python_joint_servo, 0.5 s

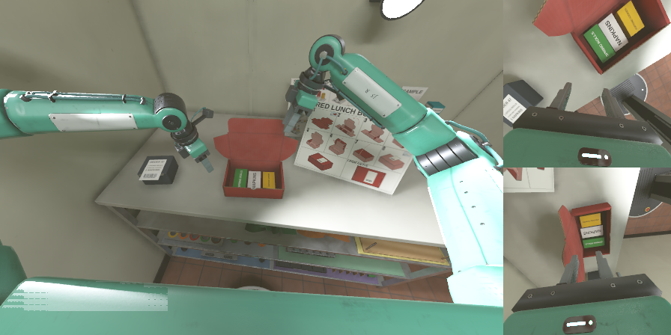R joints 83 29 -61 93 -87 100 -27, 611 -86 290, 0 30 -95, -100 -1 -1, 34. L joints 110 50 -111 120 94 -68 21, 524 187 187, 15 -15 -98, -74 -68 -1, 60. Torso joints 689. Base. Head 3 47. Camera 134 5 599, 67 4 -74, 5 -100 0
right.servo_j([1.442, 0.512, -1.063, 1.626, -1.525, 1.745, -0.477])
right.gripper.move(0.034)
left.servo_j([1.927, 0.874, -1.933, 2.096, 1.636, -1.189, 0.364])
left.gripper.move(0.060)
torso.move(0.689)
base.move(0.000, 0.000, 0.000)
head.move(0.054, 0.826)

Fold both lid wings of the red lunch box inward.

right.servo_j([1.504, 0.373, -1.085, 1.384, -1.546, 1.750, -0.564])
right.gripper.move(0.035)
left.servo_j([1.878, 0.850, -1.847, 1.805, 1.804, -1.199, -0.511])
